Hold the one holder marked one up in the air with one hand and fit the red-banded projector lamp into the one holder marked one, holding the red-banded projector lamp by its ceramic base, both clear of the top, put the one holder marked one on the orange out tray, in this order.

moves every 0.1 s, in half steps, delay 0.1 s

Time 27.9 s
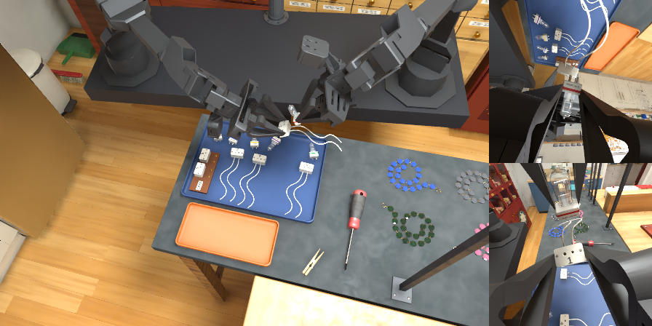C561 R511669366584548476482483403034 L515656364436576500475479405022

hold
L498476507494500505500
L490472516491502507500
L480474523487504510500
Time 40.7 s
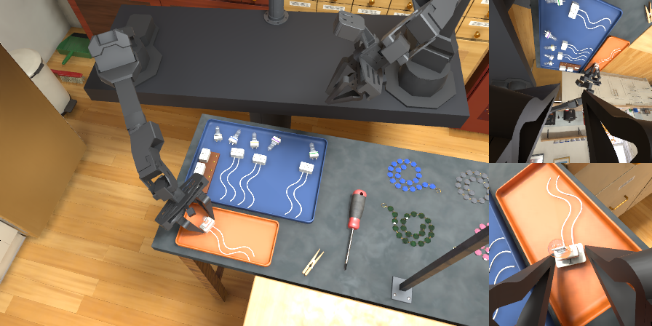C561 R462721330546584470439506421049 L531654373434575493479473406030

hold
R508468494492500496500
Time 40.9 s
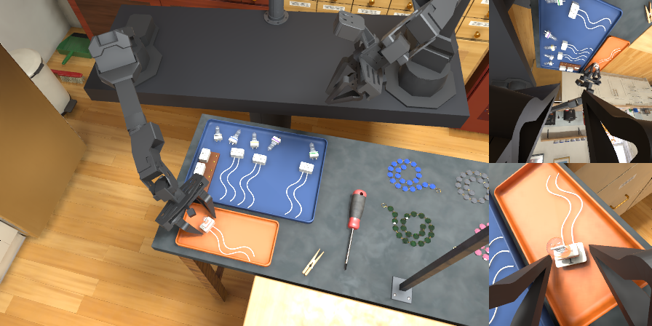C561 R462721331546584471439506421049 L531654373434575493479473406030

R501450489
R494430487489502496500
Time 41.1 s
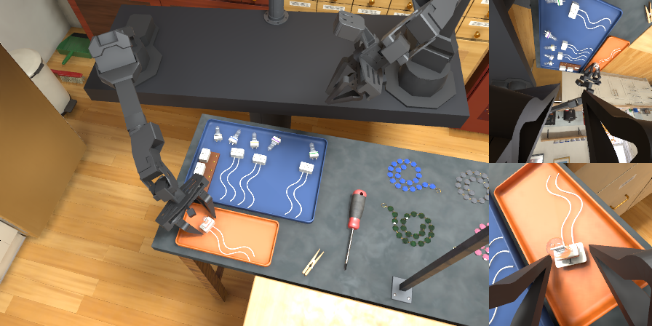C561 R462721330546583470439506421049 L531654373434575493479473406030

R488418494492502496500
R482402497
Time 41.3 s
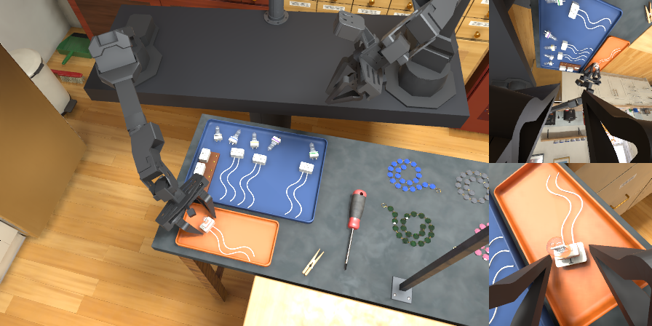C561 R462721331546584471439506421049 L531654373434575493479473406030

R474384503
R467374511
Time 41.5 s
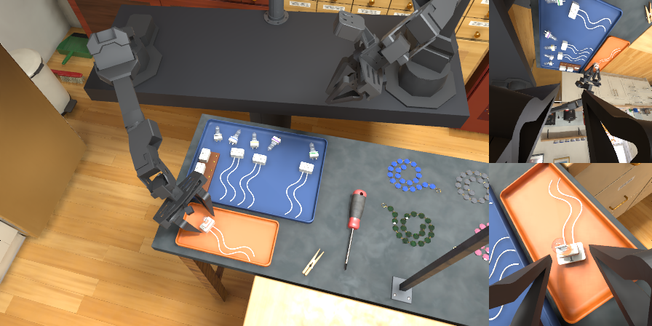C561 R461718331546584470439506421049 L531654373434575493479473406030

R465362520
R463352527
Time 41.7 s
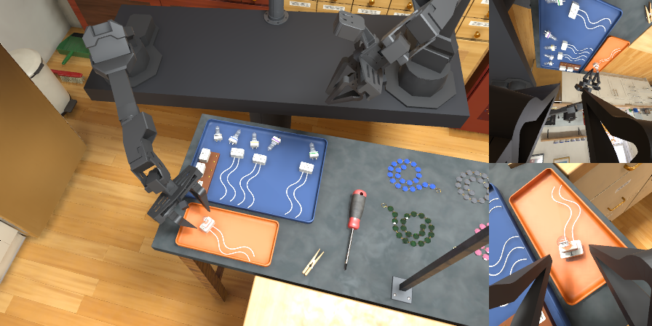C561 R459712332546584470438506421049 L531654373434575493479473406030

R466348535488502494500
R468352541486502496500
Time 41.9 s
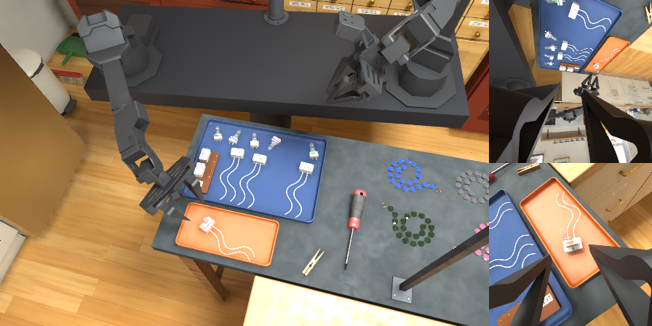C561 R456704335546583470438506421049 L531654373434575493479473406030

R476374534486502496500
R482400525
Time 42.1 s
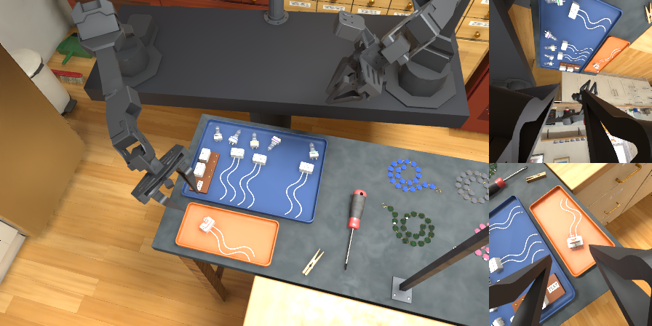C561 R454696338547583468438505421049 L531654373434575493479473406030

R488428514491502495500
hold
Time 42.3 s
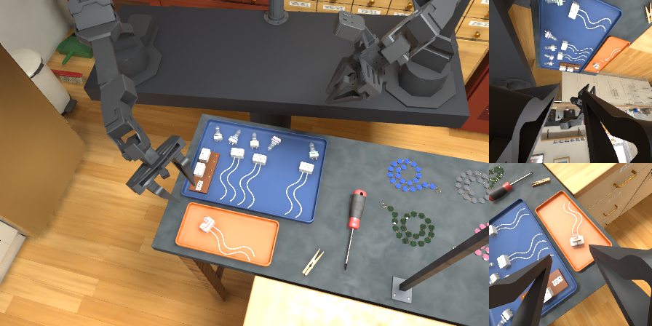C561 R453691340547582467438504421049 L531654373434575493479473406030

hold
hold
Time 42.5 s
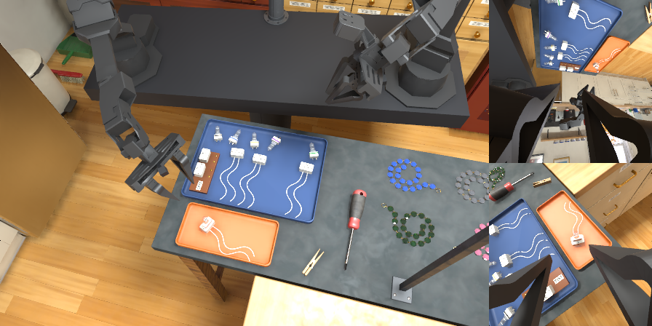C561 R453691340547582467438504421049 L531654373434575493479473406030

hold
hold
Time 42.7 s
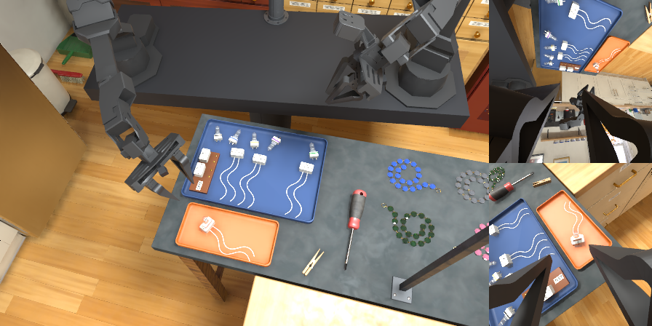C561 R453691340547582468438504422049 L531654373434575493479473406030

hold
hold
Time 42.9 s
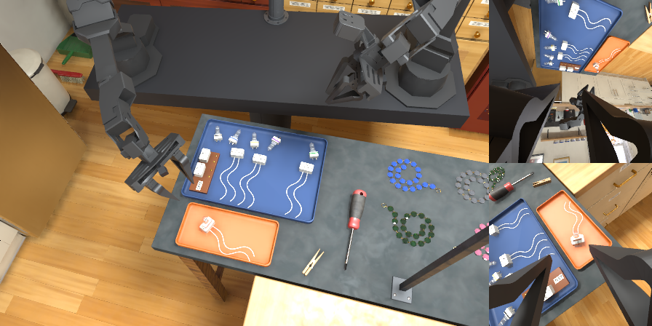C561 R453691340547582468438504422049 L531654373434575493479473406030

hold
hold
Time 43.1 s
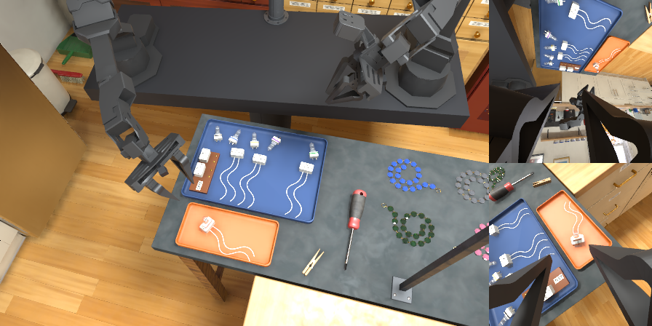C561 R453691340547582468438504422049 L531654373434575493479473406030

hold
hold
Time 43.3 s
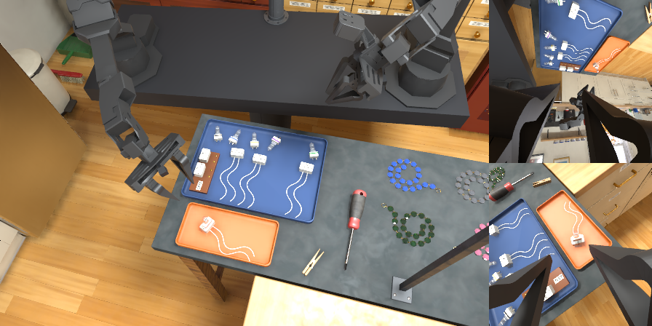C561 R453691340547582468438504422049 L531654373434575493479473406030

done
